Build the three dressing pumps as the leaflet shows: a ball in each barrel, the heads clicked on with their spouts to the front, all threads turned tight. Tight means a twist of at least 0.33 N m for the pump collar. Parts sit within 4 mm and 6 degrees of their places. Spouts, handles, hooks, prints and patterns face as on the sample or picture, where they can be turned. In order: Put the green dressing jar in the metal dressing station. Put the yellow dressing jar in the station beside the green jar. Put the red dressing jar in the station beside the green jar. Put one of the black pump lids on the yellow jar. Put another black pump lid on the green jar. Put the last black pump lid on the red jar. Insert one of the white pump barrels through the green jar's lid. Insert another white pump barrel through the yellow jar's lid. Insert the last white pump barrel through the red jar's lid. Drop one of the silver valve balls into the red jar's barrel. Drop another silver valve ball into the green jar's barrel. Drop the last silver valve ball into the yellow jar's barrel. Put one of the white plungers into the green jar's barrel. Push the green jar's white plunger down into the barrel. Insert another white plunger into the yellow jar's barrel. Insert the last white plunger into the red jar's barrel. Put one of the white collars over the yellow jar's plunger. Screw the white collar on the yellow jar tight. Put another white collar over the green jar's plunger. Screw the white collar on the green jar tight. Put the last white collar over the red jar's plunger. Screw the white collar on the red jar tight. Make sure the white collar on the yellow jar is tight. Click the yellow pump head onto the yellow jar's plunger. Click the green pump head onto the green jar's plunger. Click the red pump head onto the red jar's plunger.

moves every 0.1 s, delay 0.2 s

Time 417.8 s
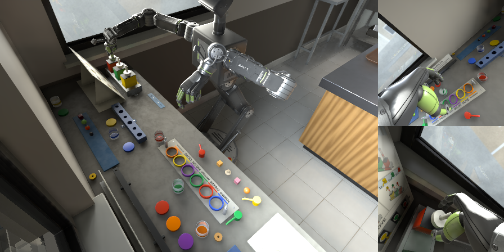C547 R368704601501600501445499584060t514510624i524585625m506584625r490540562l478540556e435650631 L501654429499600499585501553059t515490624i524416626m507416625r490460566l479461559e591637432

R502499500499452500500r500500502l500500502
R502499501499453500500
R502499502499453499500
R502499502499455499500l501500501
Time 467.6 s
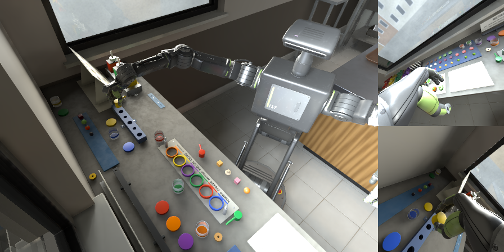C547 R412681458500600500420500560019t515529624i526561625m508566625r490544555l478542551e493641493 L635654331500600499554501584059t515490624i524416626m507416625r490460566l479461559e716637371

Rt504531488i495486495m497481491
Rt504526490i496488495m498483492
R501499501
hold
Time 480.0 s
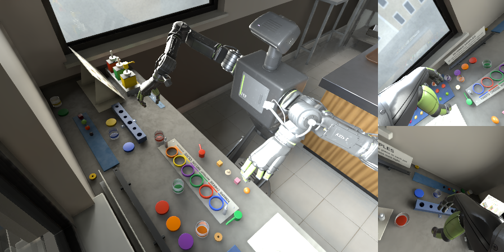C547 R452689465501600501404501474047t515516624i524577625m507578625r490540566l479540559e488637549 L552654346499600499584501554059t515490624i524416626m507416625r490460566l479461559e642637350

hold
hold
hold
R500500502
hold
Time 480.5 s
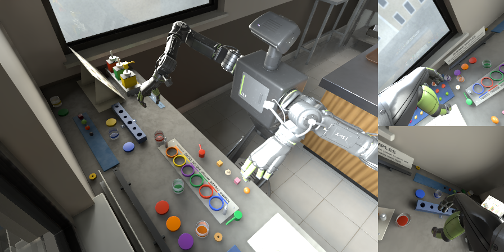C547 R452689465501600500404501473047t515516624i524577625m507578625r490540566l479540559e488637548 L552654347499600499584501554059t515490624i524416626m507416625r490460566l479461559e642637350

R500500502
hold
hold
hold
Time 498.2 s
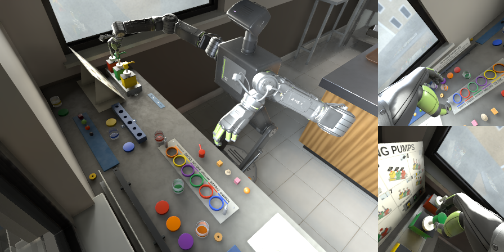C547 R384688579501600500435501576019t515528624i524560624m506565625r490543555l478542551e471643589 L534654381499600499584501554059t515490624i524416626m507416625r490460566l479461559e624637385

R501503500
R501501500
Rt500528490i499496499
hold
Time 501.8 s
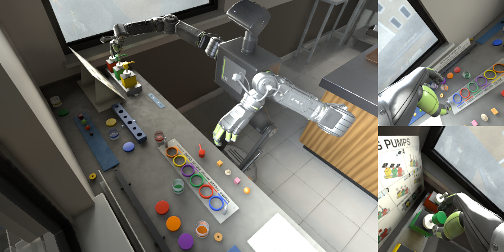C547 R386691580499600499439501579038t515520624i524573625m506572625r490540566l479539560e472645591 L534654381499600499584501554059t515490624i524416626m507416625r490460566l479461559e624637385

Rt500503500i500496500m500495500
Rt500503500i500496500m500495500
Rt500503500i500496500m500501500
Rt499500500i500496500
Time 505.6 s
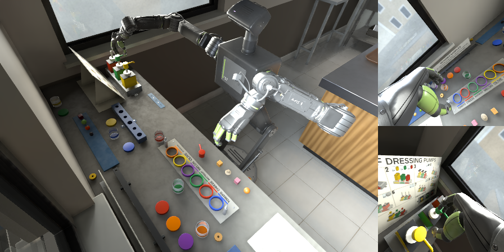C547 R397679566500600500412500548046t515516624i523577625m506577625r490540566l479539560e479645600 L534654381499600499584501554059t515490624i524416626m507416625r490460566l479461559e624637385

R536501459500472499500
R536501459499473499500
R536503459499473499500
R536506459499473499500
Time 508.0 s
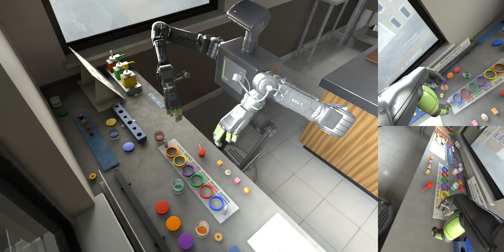C547 R485706459500600502535502406046t515516624i523577625m506577625r490540566l479539560e460641552 L534654381499600499584501554059t515490624i524416626m507416625r490460566l479461559e624637385

R534513463499473500500e509523442
R533513462499473500500e514525443
R533513463499474500500e520524443
R532514464499475500500
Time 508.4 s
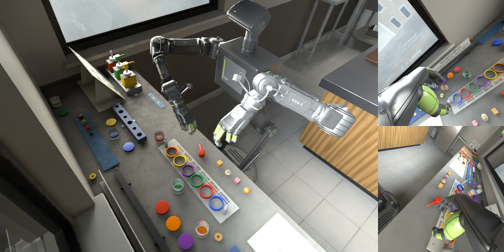C547 R500712442500600502569502428046t515516624i523577625m506577625r490540566l479539560e461650527 L534654381499600499584501554059t515490624i524416626m507416625r490460566l479461559e624637385

R529516468500477500500
R520518479499485500500
R510518490499493500500
R502511498
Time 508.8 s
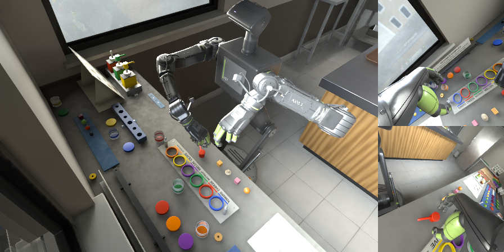C547 R514719425499600502591501458046t515516624i523577625m506577625r490540566l479539560e472661503 L534654381499600499584501554059t515490624i524416626m507416625r490460566l479461559e624637385

hold
hold
hold
hold
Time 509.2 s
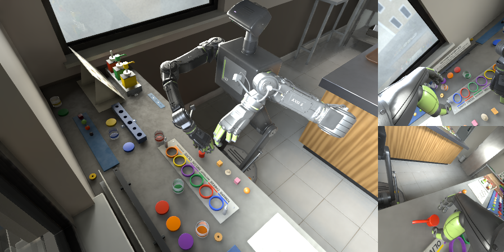C547 R516725422500600502593501464046t515516624i523577625m506577625r490540566l479539560e475665499 L534654381499600499584501554059t515490624i524416626m507416625r490460566l479461559e624637385

hold
R500499502
R499499503
R499499503500499500500
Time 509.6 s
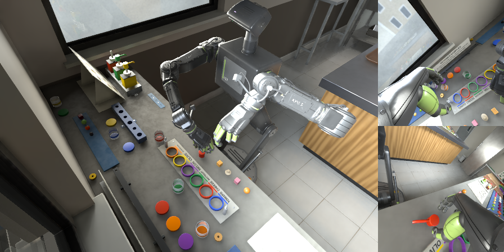C547 R516725422499600502593501464046t515516624i523577625m506577625r490540566l479539560e475665499 L534654381499600499584501554059t515490624i524416626m507416625r490460566l479461559e624637385

hold
hold
R500507501498500499500
R499514502497501499500e499509502
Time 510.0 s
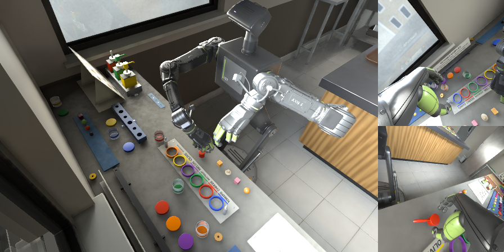C547 R516725423499600502594501465046t515516624i523577625m506577625r490540566l479539560e475665499 L534654381499600499584501554059t515490624i524416626m507416625r490460566l479461559e624637385

R499517503498501499500e500509501
R500516502t500505500i500496500m500495500
R501512501
R501506501m500495500
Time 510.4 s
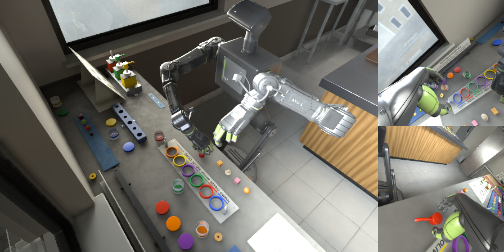C547 R516730423501600499593499464046t515516624i523577625m506577625r490540566l479539560e475668500 L534654381499600499584501554059t515490624i524416626m507416625r490460566l479461559e624637385

Rt500503500i500497500m500495500
Rt500503500i500497500m500495500
Rt500503500i500497500m500495500
Rt500503500i500497500m500495500
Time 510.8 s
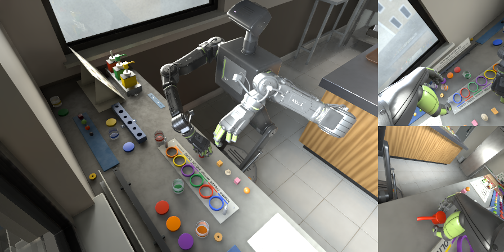C547 R516734423501600499593499464036t515521624i523573625m506571625r490540566l479539560e475671500 L534654381499600499584501554059t515490624i524416626m507416625r490460566l479461559e624637385

Rt500503500i500497500m500495500
Rt500503500i500497500m500495500
Rt500499501i500497501m501500500
Rt500499500i500497500
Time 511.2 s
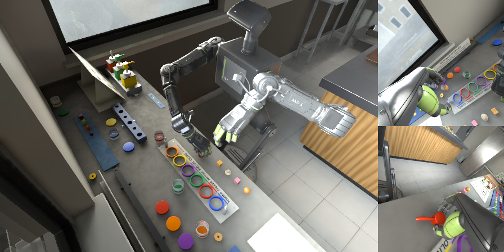C547 R516734423501600499593499464028t515524624i523569625m506565625r490540566l479539560e475671500 L534654381499600499584501554059t515490624i524416626m507416625r490460566l479461559e624637385

Ri500496500m500501499
Ri500495500
hold
Rt500502500i500501500
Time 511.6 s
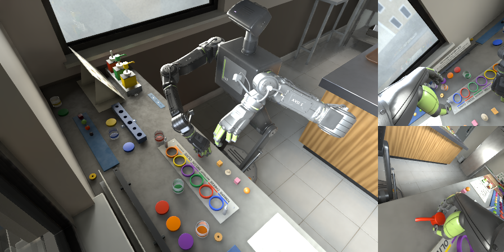C547 R516733423501600499593499464027t515523624i523565625m507565625r490540566l479539560e475671500 L534654381499600499584501554059t515490624i524416626m507416625r490460566l479461559e624637385

R500498502t501516497i499495498m500494498r500500498l500500499
R500489502t502522495i499492497m499491497r500500497l501500497
R500477502t502521494i499489496m499491496
R497464505500501500500t502523493i498487496m499489496r500500497l501501497
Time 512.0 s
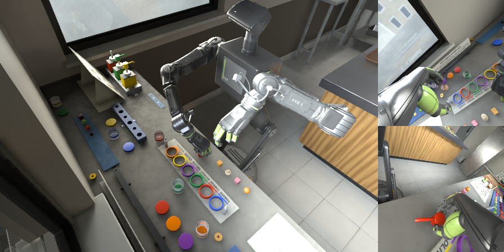C547 R516733423501600499593499464025t515524624i523564625m506565625r490540566l478539560e475671500 L534654381499600499584501554059t515490624i524416626m507416625r490460566l479461559e624637385

R491457511500503500500t502527491i498485495m500487495r500500497l501500497e489473512
R480463523500506500500m500488495l500500498e481474526
R470475534500509500500t503528490i497484495m500487495r500500497l500500498e477481538
R465483539500511500500t504532488i497482494m499485494l500500498
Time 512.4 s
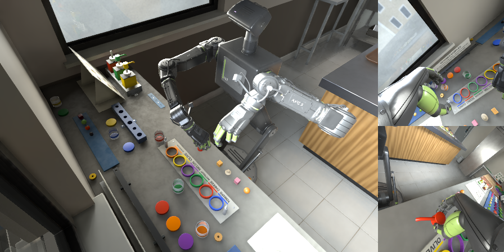C547 R514720425500600499593499462022t515526624i524563625m506563624r491540562l479540556e472662504 L534654381499600499584501554059t515490624i524416626m507416625r490460566l479461559e624637385

R465483539500511500500t504536485i496480492m499483492r499500497l500501498
R465485539500511500500t505539482i496478491m499481491r499501498l500501498e485489548
R465484538500511500500
R466484538501511500500r500501499l500501499
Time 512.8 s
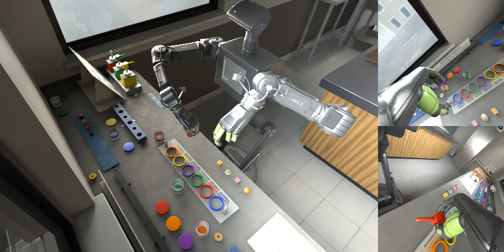C547 R500711440500600498586499449021t515527624i524563625m505563625r491540559l479540553e462656524 L534654381499600499584501554059t515490624i524416626m507416625r490460566l479461559e624637385

R466484539501511501500r500501499l500501499
R465484539500511501500e499493546
R464485539500511500500e502493544
R464485539501511500500t503538483i498477490r500502499e505493543
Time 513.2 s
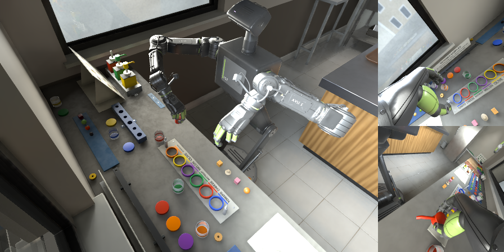C547 R484704457499600498576500435020t516527624i522563626m503562624r490541557l478541552e458652546 L534654381499600499584501554059t515490624i524416626m507416625r490460566l479461559e624637385

R465484539501511500500
R466483539500511500500
R465484538500511501500
R465485538500511501500
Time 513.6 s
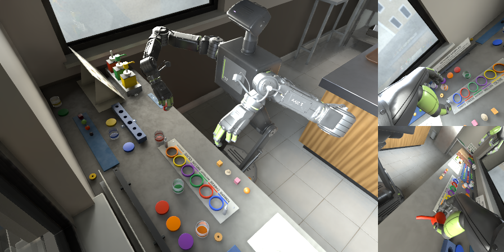C547 R468697474499600499564500423020t516527624i523563625m503562624r490543556l478541551e460650565 L534654381499600499584501554059t515490624i524416626m507416625r490460566l479461559e624637385

R465484538500511500500e511498528
R465484538501511500500e511496524
R465484538501510501500t502538483m502482491e510497520
R465484538500511501500e510500519
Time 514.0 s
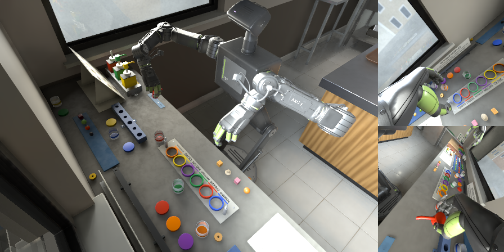C547 R453691491498600498549499413020t516527624i523563625m503562624r490543556l478541551e465650580 L534654381499600499584501554059t515490624i524416626m507416625r490460566l479461559e624637385

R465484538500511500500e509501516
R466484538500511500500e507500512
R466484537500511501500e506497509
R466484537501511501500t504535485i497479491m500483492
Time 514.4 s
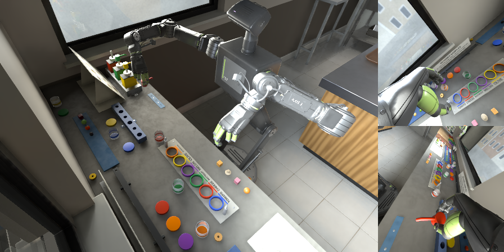C547 R437684508498600499534499406021t514527624i523563625m505563625r490543556l478541551e470650589 L534654381499600499584501554059t515490624i524416626m507416625r490460566l479461559e624637385

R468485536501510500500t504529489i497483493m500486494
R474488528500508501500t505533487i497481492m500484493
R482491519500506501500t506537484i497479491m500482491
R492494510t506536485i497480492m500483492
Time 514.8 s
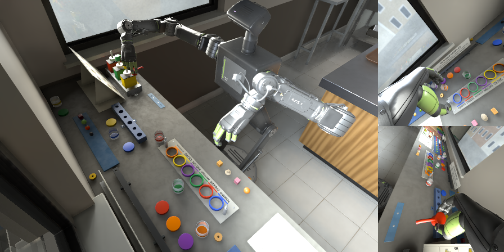C547 R422678524497600499518499402021t512527624i524562625m505563625r490543556l478541551e472649592 L534654381499600499584501554059t515490624i524416626m507416625r490460566l479461559e624637385

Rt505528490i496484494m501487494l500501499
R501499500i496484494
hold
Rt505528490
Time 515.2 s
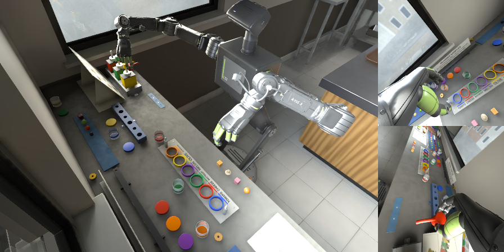C547 R417676530497600499513499401021t512527624i524562625m506563625r490543556l478542551e472648591 L534654381499600499584501554059t515490624i524416626m507416625r490460566l479461559e624637385

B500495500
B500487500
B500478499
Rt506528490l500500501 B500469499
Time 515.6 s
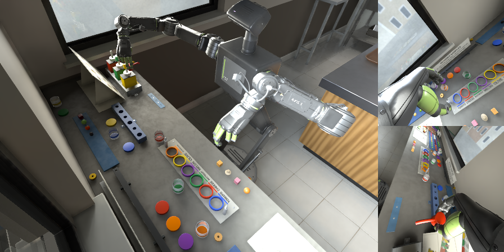C547 R417675530496600499513500401021t513527624i525562625m507563625r490543556l478542550e471648592 L534654381499600499584501554059t515490624i524416626m507416625r490460566l479461559e624637385

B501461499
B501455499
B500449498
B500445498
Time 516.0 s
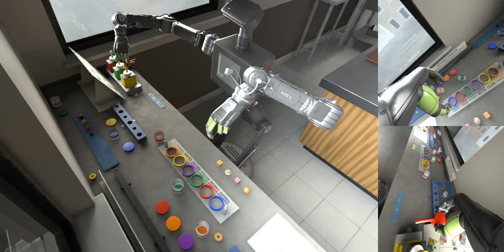C547 R410675541496600499513500401021t514526624i525562625m507563625r490543556l478542551e464648603 L526654392499600499584501554059t515490624i524416626m507416625r490460566l479461559e616637396

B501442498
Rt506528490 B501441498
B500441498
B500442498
